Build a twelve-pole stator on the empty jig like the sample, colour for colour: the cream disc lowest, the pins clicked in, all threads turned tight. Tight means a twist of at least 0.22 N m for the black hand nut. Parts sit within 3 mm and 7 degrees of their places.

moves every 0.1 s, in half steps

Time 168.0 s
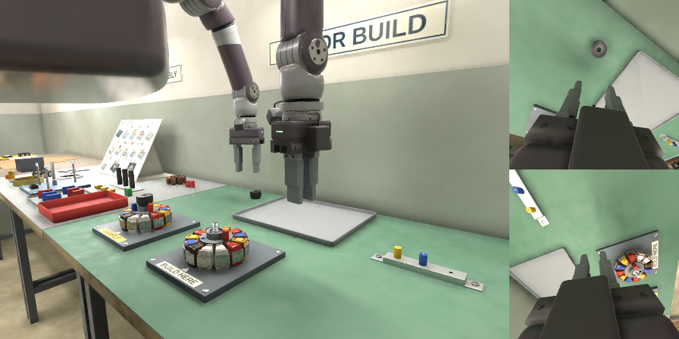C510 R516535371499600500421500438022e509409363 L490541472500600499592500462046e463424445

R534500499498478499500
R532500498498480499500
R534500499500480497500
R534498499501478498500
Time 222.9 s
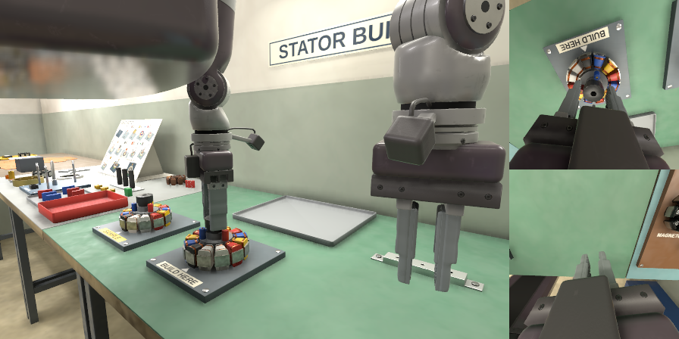C510 R536539314500600501587500451020e541413315 L477547376499600500457500590048e476420376

L497498500501392498500
L500498500501390498500
Re498500499 L498498499500390500500e504500501
L497500500500388500500
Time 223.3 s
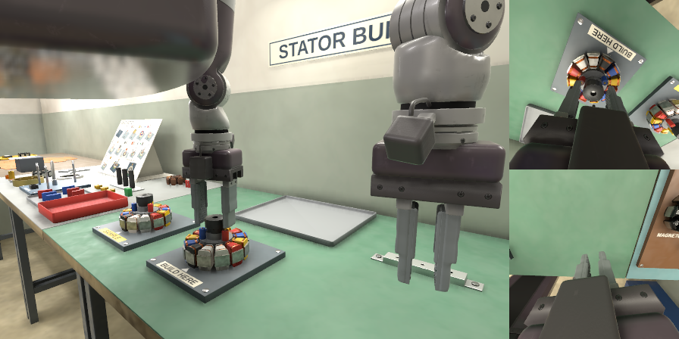C510 R536539314500600501587500451020e541413315 L477547375500600500405500531048e475420376

L497500500500388500500
L497498500500388500500e493500499
L497498500502390501500
L497498500502390501500
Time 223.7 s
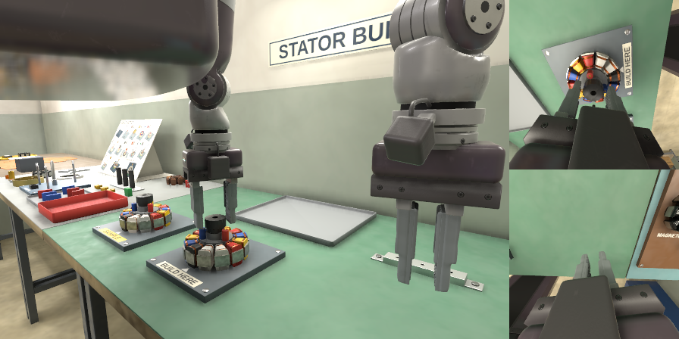C510 R536539314500600501587500451020e540413315 L477547376500600500413500451048e475420376

L497498500501390498500
L497500500501390498500
L497500500500390500500
L497500500500390500500
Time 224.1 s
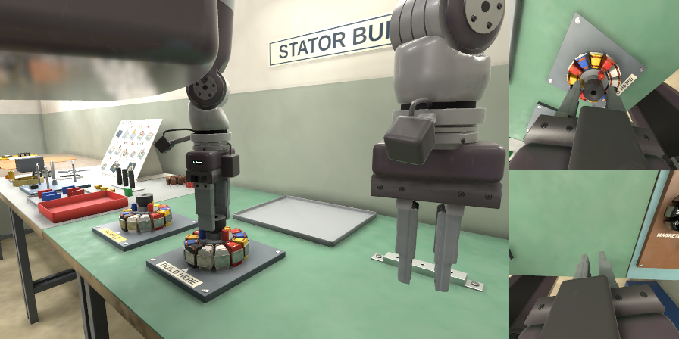C510 R536539314500600501587500451020e540413315 L477547376500600500476500403048e475420376

L498498499500388500500
L498498499500398500500
L499498502500434500500e492500501
Re509500502 L499500502500476500478e489500501
